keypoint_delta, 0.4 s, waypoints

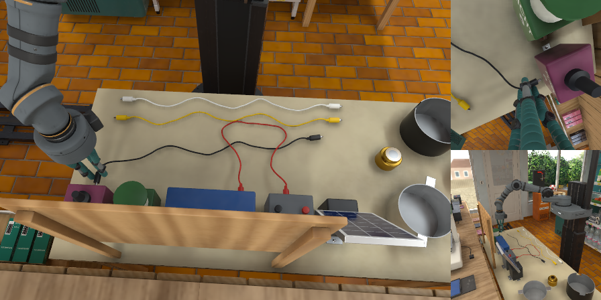R -320 721 293, 0 100 -4, 25 -3 -97, 19. Base. Camera 776, 0 90 44, 100 0 0

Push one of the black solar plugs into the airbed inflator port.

R498500476504499479495500517 B500500500
